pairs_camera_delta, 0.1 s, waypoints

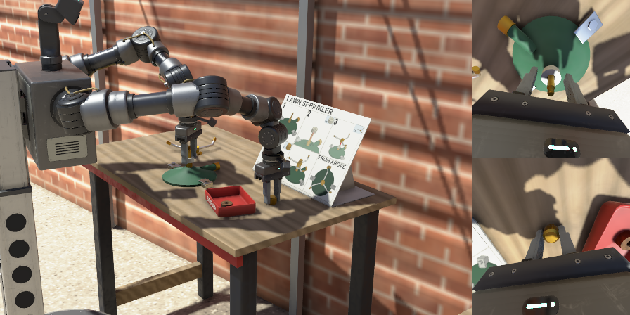R 113 130 2025, 0 95 32, -80 19 -57, 29. L -164 0 2227, -1 95 32, -40 29 -87, 53. Base. Camera 1619, 0 -95 -32

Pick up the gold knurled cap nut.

R: position x=+0 y=+0 z=+0 rotation rx=+0.1 ry=+0.1 rz=-0.1 grip=-29 | L: position x=+0 y=-6 z=-2 rotation rx=+0.0 ry=+0.0 rz=-0.2 | base forward=+0 left=+0 turn_left=+0.0
